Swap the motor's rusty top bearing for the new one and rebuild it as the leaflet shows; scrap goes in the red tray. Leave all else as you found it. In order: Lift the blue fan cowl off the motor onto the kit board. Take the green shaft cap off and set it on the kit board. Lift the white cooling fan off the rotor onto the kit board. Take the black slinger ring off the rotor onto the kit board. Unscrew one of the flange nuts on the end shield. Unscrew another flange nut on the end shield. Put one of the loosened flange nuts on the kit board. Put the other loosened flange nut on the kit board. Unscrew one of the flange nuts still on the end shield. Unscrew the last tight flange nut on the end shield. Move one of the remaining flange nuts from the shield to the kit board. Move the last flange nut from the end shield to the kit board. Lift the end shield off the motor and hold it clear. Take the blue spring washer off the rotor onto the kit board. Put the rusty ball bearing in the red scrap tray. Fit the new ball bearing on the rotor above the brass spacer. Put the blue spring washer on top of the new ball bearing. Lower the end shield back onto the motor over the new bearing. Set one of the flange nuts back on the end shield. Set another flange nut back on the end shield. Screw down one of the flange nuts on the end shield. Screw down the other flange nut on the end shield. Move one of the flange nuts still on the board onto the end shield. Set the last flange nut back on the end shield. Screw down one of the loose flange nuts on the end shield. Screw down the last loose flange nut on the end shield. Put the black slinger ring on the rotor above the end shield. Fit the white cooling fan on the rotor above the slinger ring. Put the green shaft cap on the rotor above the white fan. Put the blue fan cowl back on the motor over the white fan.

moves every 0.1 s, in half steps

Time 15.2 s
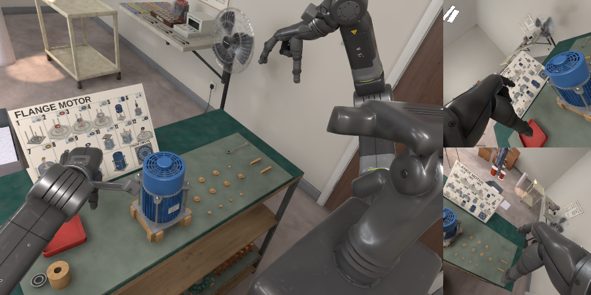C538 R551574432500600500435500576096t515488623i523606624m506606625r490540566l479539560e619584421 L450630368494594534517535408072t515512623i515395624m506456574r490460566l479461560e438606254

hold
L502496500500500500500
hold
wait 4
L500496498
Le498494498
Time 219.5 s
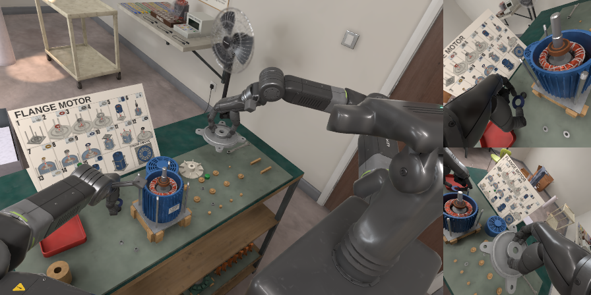C538 R523634437500600500409500542037t516521624i524572625m506573625r490543556l478542551e624593422 L454672386510599502518500402017t517476607i517433608m507455562r490457556l478458551e439595290

L479576490e497538512
L481574490
L483570491e498546506
L485562491e496552496
L489550493e498546498
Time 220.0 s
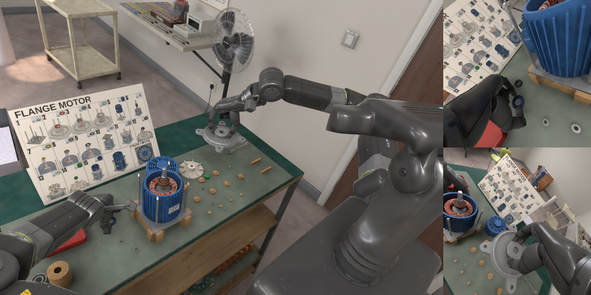C538 R523634437500600500409500542037t516521624i524572625m506573625r490543556l478542551e624593422 L449693384510599502518500402017t517476607i517433608m507455562r490457556l478458551e438607291

L494536498
L498526498
L502512498
hold
hold
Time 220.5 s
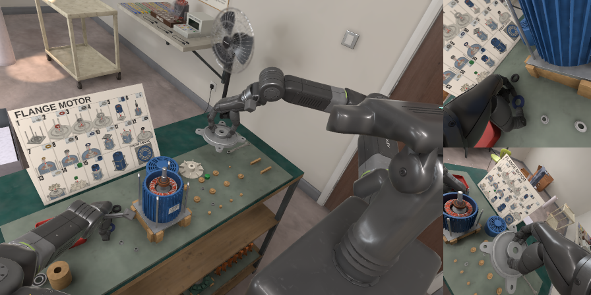C538 R523634437500600500409500542037t516521624i524572625m506573625r490543556l478542551e624593422 L448699384510599502518500402017t517476607i517433608m507455562r490457556l478458551e438611292

L500498498
hold
Lt500497499i501504499
Lt499500500i500501500
L500496498t500501500i500499500
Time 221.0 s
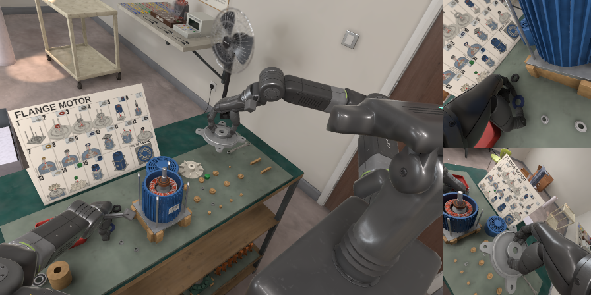C538 R523634437500600500409500542037t516521624i524572625m506573625r490543556l478542551e624593422 L448699384510599502518500402017t517476607i517433608m507455562r490457556l478458551e438612292

L500494498t500502500i500498500
L502482498t500503500i500497500
L506464498t499506500i499493500m500501505r500502503l500501501
L512438503500498502500t500504499i499494499m500501506r500502506l501502506
L522414506t500502499m500500506r500502506l500502504e500452496
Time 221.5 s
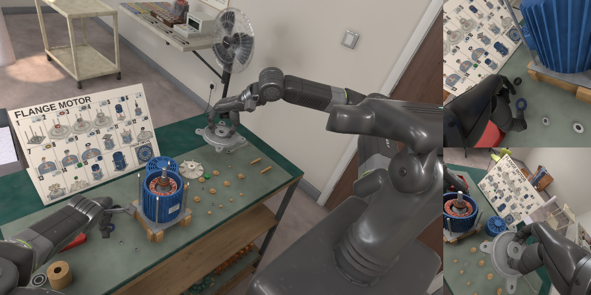C538 R523634437500600500409500542037t516521624i524572625m506573625r490543556l478542551e624593422 L449693384510600502518500402025t516481607i516427608m507456566r490459559l478459552e438608290

Rt503520495i498490498 L529394508500496504500m500500506r500500503
L533386509498496504500m500500505r500500502l501501503
L533384509498496504500m500501505r500500502l501501503
L533384511498496504500r500501503e512436503
L537384511500496504500r500500502l500500502e517432509
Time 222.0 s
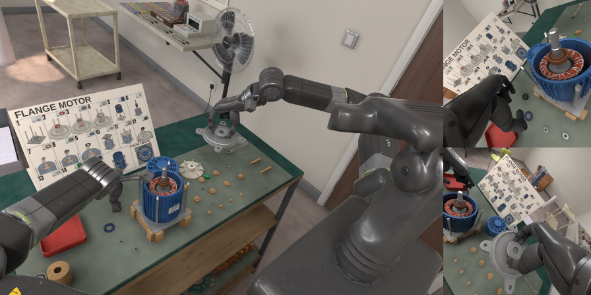C538 R523634437500600500409500542037t517521624i523572625m506573625r490543556l478542551e624592422 L456664387506600502522500402025t516481606i516425607m507456574r490460564l479461558e439593289

L543390513498496506500r500500502
Rt500520495m500491498 L557400519498496506500
L578420526
L590438531500498504500e536452555
L588450531500498504500e541454559
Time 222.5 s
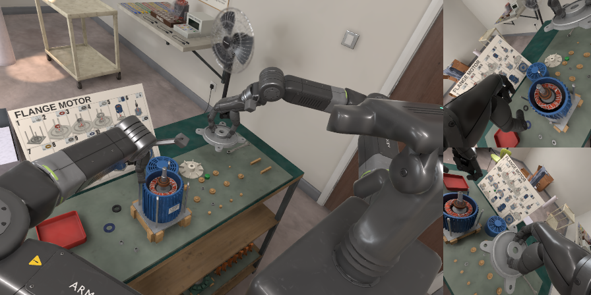C538 R523634437500600500409500542037t517521624i523572625m506573626r490543556l478542551e624593422 L473642393502600501525500403025t516481606i516425607m507456574r490460566l479461559e446579297

L574458526500498504500
L557468519500498502500
L533478509
L514488501
hold
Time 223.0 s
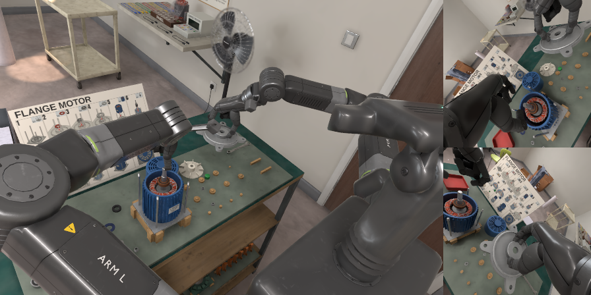C538 R524634437500600500409500542037t517521624i523572625m506573626r490543556l478542551e624593423 L485635398500600500526500404025t516481606i516425607m507456574r490460566l479461559e453573306

hold
hold
hold
Rt500520495i499490498m500490497 Lt500501504i500497506m499500504
Lt501509513i501487515m499498521
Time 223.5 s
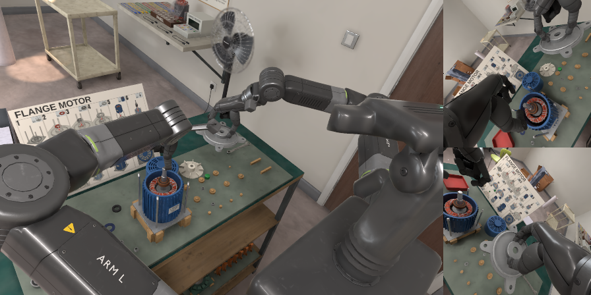C538 R524634437500600500409500542037t516521624i523572625m506573626r490543556l478542551e624593422 L485635398500600500526500403026t516481607i516425609m506457575r490460566l479461559e453573306

Lt501520517i504476516m498477542
Lt497527512i506475510m500445545
Lt498522504i505486503m501446529
Lt499511500i504496501m502460509
Lt500505499i502498499m501482499
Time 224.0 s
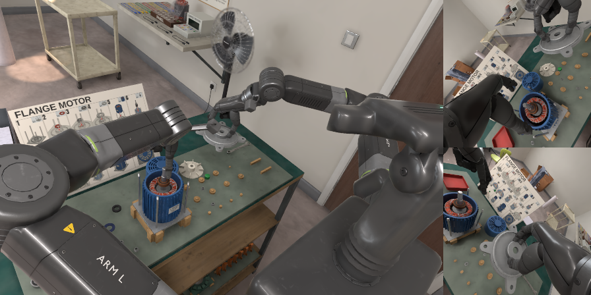C538 R524634437500600500409500542037t516521624i523572625m507574626r490543556l478542551e624593422 L485635398500600500526500403096t515511623i522396625m506402626r490460566l479461559e453573306

Lm500492499
Lt500497501i501499500m500499500
L500516496t500490501i500509501m500507500
L500542498t500489501i500515501m500512500
L498568498t500488500i500513500m500511499e497526518
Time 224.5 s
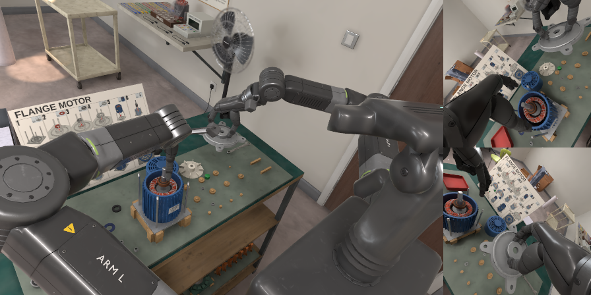C538 R524634437500600500409500542037t516521624i523572625m507574626r490543556l478542551e624593422 L485639398500600500526500403086t515503625i523404626m506401625r490460566l479461559e452574306

L498578498t500489500i500510500m500512500
L500570496t500488500i500512500m500512500
L500552496t500486500i500513500m500512500
L498530496t500494500i500506500m500512500
Lt500495500i501500500m500501500
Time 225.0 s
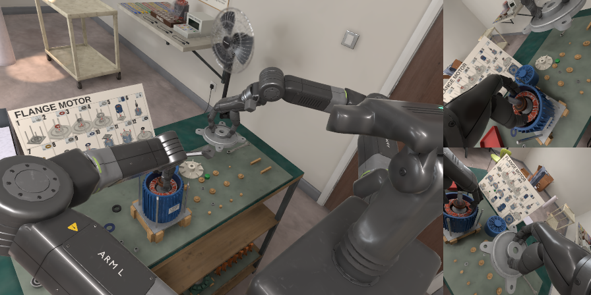C538 R523634437500600500409500542037t516521624i523572625m507574626r490543556l478542551e624593422 L485654398500600500526500403051t515486624i523422625m506419625r490460566l479461559e451582310

L500500496t499500500i500502500m500501500
Lt500497500m500502500
Lt500499500i500502500m500503500
Lt501500500m500501500
Lt500496500i500505500m500504500
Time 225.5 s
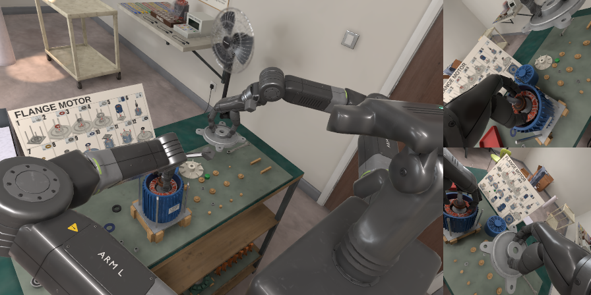C538 R524634437500600500409500542037t516521624i523572625m507574626r490543556l478542551e624593422 L485655398500600500526500403047t515485624i524423625m506422625r490460566l479461559e451582310

Lm500505500
Lt500495500i500505500
Lt500495500i500505500m500505500
Lt500496500i500505500m500505500
Lt500496500i500505500m500505500
